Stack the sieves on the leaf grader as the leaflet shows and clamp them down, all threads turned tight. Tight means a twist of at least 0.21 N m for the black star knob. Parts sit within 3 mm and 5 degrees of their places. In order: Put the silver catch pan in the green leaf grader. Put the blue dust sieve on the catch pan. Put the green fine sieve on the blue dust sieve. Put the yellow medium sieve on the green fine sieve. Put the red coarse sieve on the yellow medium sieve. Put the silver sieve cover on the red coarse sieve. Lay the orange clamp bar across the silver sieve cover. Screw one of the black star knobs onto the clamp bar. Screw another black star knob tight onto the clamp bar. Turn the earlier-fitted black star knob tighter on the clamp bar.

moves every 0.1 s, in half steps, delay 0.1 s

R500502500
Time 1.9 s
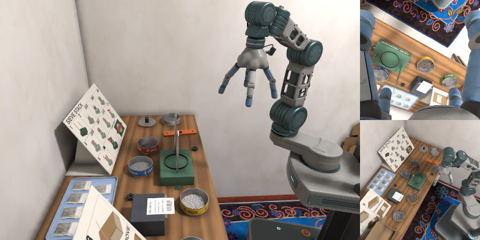C528 R557583461500600500479500402160t500407658i593500658m500593658r407500658e613554489

R500498500
R500484500e497482497
R500466500e497464497
R500454500e495454497
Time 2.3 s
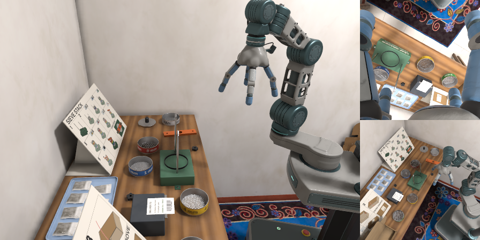C528 R557580461500600500479500402160t500407658i593500658m500593658r407500658e613553489

R500450500e493456496
R500456500e495456497
R502464499e500456500
R502480501e505464503
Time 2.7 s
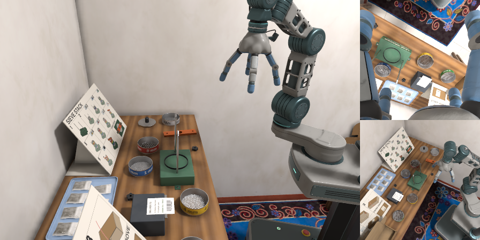C528 R557570461500600500479500402160t500407658i593500658m500593658r407500658e613544488

hold
hold
hold
hold
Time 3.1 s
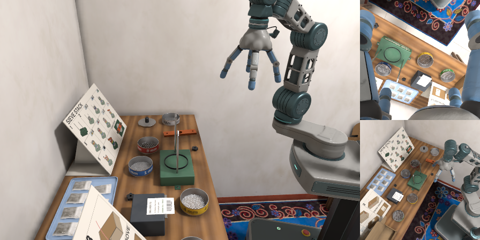C528 R557569461500600500479500402160t500407658i593500658m500593658r407500658e614539489

hold
B503500500
B513500500
B527500500
B539500499
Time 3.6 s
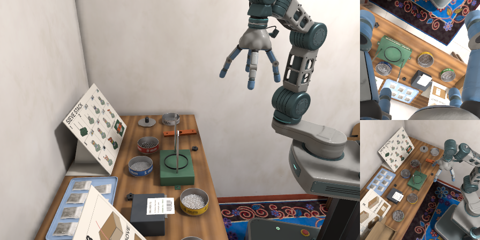C528 R555568462500600500479500402160t500407658i593500658m500593658r407500658e611539489

B549500499
B557500499
B561500500
B560500499
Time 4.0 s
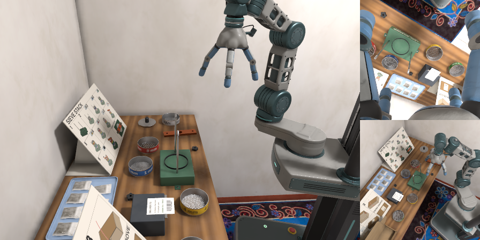C528 R535568466500600500479500402160t500407658i593500658m500593658r407500658e591539494

B557500499
B550500499
B540500500
B528500500
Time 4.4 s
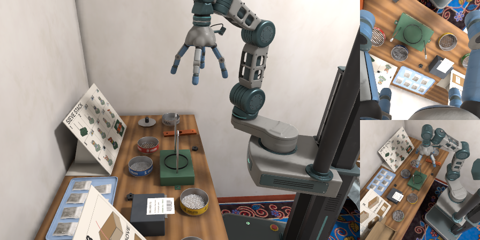C528 R510569472500600500478500402160t500407658i593500658m500593658r407500658e567539499

B514500500
hold
hold
hold
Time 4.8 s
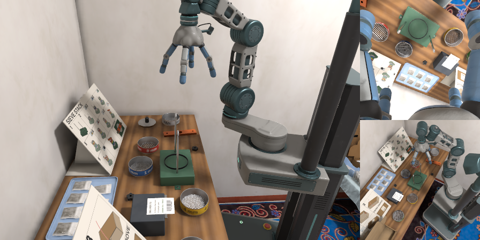C528 R503568473500600500478500402160t500407658i593500658m500593658r407500658e560539501

hold
R497514518t500508500i492500500m500492500r508500500
R495528539500502500500t500512500i488500500m500488500r512500500
R490548570500506500500t500511500i489500500m500489500r511500500
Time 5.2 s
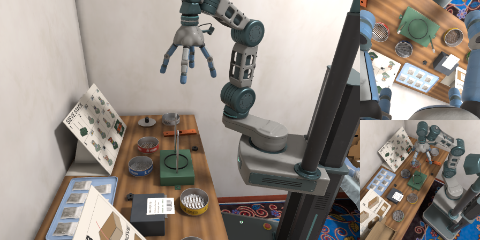C528 R503569474500600500479500402160t500409658i591500658m500591658r409500658e561539501

R485564590500508500500t500511499i490500499m500490499r510500499
R485572603500510500500t500510500i489500500m500489500r511500500
R484574607501510502500t500503501i495500501m500495501r505500501
R484576607501512502500t500513501i479500501m500479501r521500501
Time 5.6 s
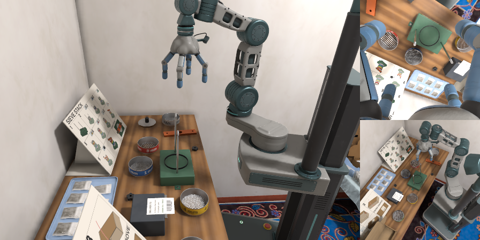C528 R500581491501600500474500404133t500425657i577500658m500577658r423500658e567539506

R484578607501514502500t500503500i496500500m500496500r504500500
R482578606501516502500t500513500i482500500m500482500r518500500
R482578606501518502500t500496499i507500499m500507499r493500499
R482580608500520500500i507500499m500507499r493500499
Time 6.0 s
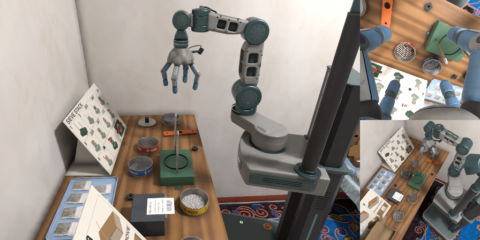C528 R497597513500600500465500406112t500433658i564500659m500564659r436500659e569539510

R482580606500522500500
R481582604502522501500
R483582603502520501500
R483584603502518501500
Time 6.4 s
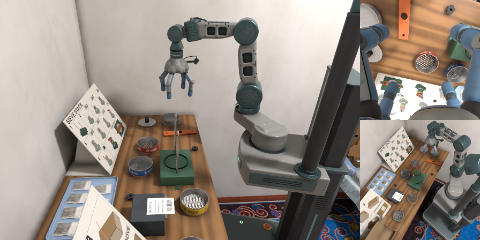C528 R493613535501600499451500413123t500429658i571500658m500571658r429500658e562541516

R481584602502518501500
R483586601503516503500
R484588599502516501500e459540558
R483592597501514502500e456546561
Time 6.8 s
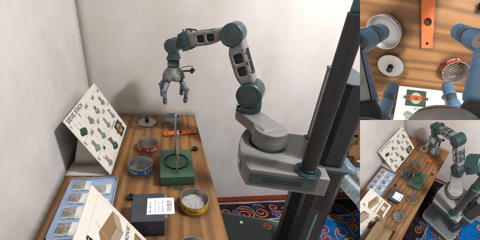C528 R490630557501600499441500419123t500429658i571500658m500571658r429500658e551546525

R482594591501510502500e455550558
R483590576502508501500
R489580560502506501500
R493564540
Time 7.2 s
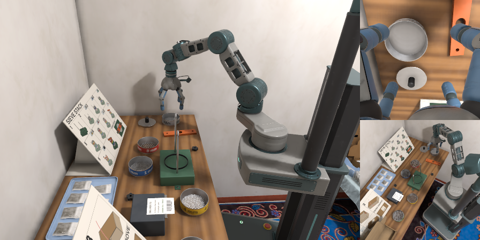C528 R487649575501600499435500424123t500429658i571500658m500571658r429500658e541557538

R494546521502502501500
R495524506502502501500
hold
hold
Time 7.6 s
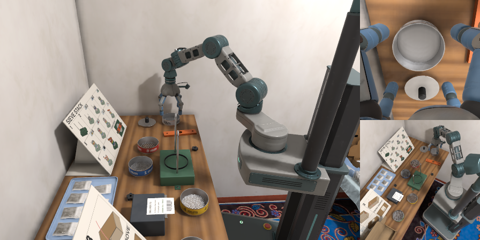C528 R486659581501600500433500426123t500429658i571500658m500571658r429500658e538562542

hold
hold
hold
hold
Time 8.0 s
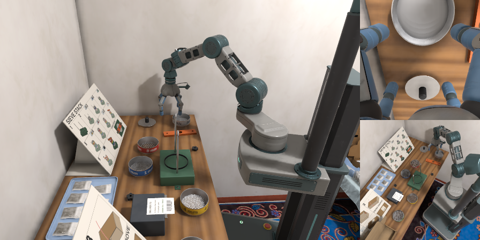C528 R486658581500600500433500426123t500429658i571500658m500571658r429500658e538562542

R518504499
R539504497
R561506496
R570510498
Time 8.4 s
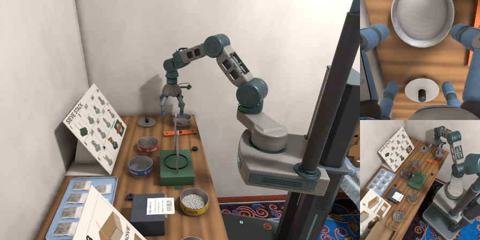C528 R490659581500600500433500426123t500429658i571500658m500571658r429500658e540560542

R562522498
R543532497
R520548498
R506558500
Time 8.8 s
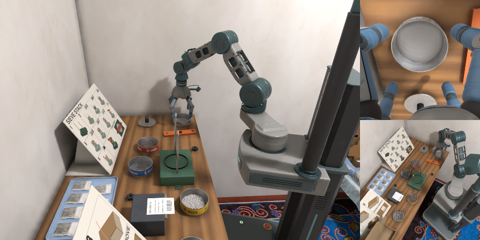C528 R502662580500600500433500426123t500429658i571500658m500571658r429500658e548557542

R500554500
R500540500t500506500i495500500m500495500r505500500
R500522500t500512500i489500500m500489500r511500500
R500512500t500512500i489500500m500489500r511500500
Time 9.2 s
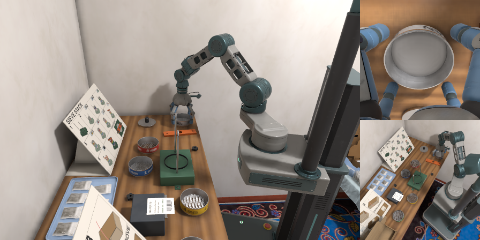C528 R503673580500600500433500426121t500430658i570500658m500570658r430500658e545561545

Rt500511500i489500500m500489500r511500500
Rt500504500i495500500m500495500r505500500
Rt500513499i480500498m500480498r519500498
Rt500523495i464500492m500464492r534500492
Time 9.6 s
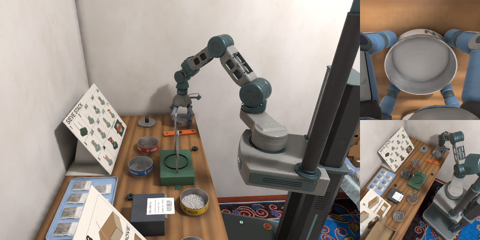C528 R503674580500600500433500426098t500442658i560500658m500559658r442500658e544562545

Rt500528493i457500488m500457488r541500488
R500488500m500457488
R500466500i459500489m500459489r539500490
R501434496t500525495i461500490m500461490r537500490
R498400488t500524496i462500491m500462491r536500491
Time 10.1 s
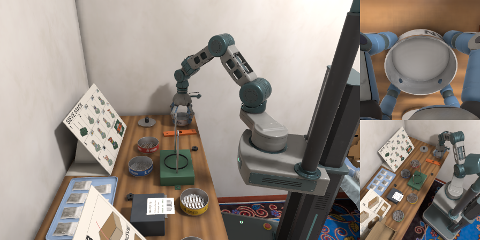C528 R503671580500600500433500426096t500443657i559500658m500559658r443500657e545560544

R497380476t500523496i463500491r535500492
R496376459m500463491r534500492e550452450
R497382440i464500491
R496388426
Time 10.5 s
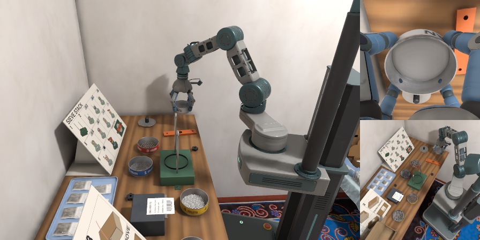C528 R502648575500600501433500426096t500443657i559500658m500559658r443500658e553550536

R492398411
R490410398
R492420390
R491430381
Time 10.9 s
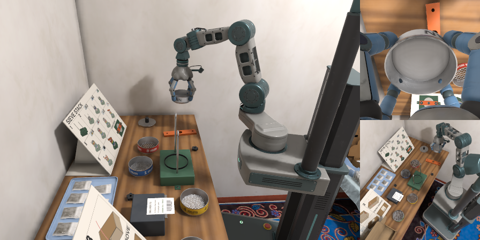C528 R501626558500600501433500426096t500443657i559500658m500559658r443500658e562543523

R490440378
R491448373
R490456369
R489462367
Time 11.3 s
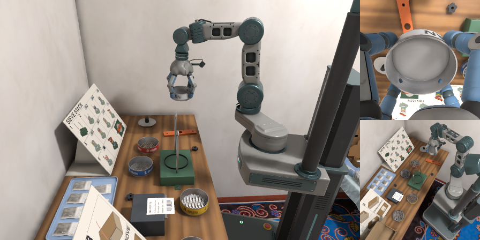C528 R499612533500600501433500426096t500443657i559500658m500559658r443500658e568540513

R489470366
R490476363
R490484363
R489492361e472500483
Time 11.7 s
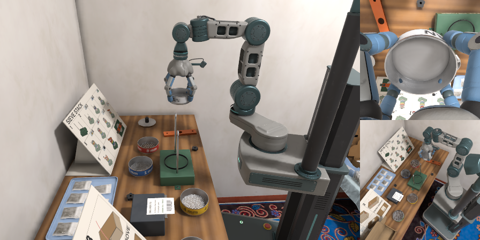C528 R497605505500600501433500426096t500443657i559500658m500559658r443500658e569539508

R490500369
R490510384t500522496m501464491r533501492
R491518409
R495524441
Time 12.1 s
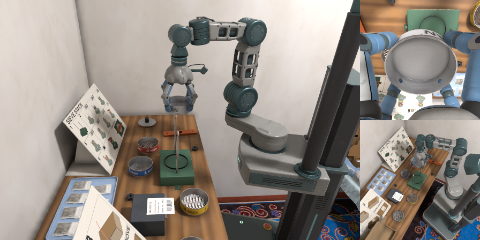C528 R495604479500600501433501426096t500443657i559500658m500559658r443500657e562539503

R499522469
hold
hold
hold
